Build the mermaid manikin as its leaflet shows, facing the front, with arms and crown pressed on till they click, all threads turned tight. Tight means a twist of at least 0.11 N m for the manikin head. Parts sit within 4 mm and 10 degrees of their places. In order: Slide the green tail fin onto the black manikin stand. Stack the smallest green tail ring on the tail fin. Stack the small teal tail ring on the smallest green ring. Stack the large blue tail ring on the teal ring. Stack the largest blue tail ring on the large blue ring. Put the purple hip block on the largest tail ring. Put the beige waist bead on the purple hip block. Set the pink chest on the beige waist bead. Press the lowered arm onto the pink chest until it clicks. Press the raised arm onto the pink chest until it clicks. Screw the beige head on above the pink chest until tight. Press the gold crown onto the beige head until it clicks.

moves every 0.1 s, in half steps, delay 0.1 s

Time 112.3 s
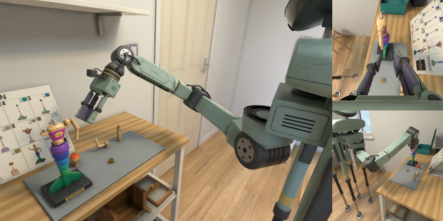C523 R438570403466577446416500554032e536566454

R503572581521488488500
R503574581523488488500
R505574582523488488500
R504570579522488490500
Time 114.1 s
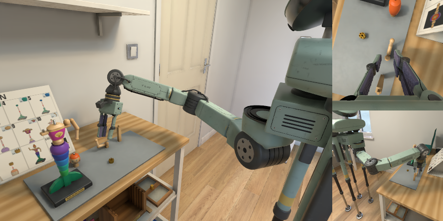C523 R439605433486593466408500540032e535572454

R497528495
R499518497
hold
hold
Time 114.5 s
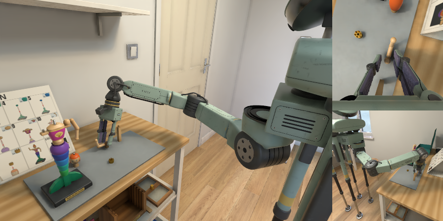C523 R439610432486593466408500540032e536574454

R500498500500500500468
hold
hold
hold
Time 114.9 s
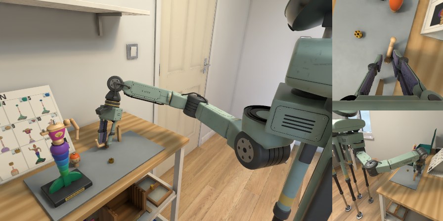C523 R439609432486593466408500540019e536574454

hold
hold
hold
hold
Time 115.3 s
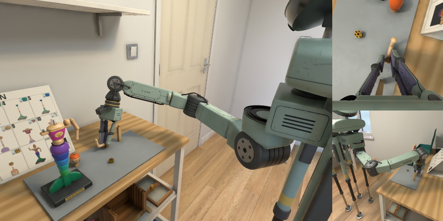C523 R439609432486593466408500540016e536574454

hold
R500494500
R500488500
R500484500
R500486500
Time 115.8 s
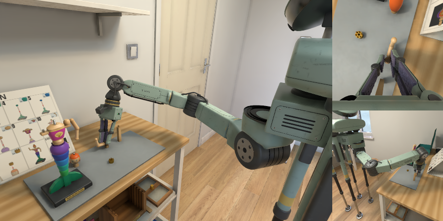C523 R439608432485593466408500540016e535572454

R500492500
hold
hold
R498478499
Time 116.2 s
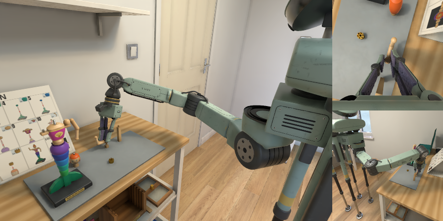C523 R439606432486593466408500540016e535572454

R496452492
R486436470
R472432449
R464434434
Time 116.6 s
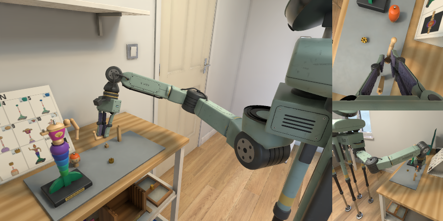C523 R437597430485593466408500540016e533567452

R462434427
R461432425
R461434426
R460436428
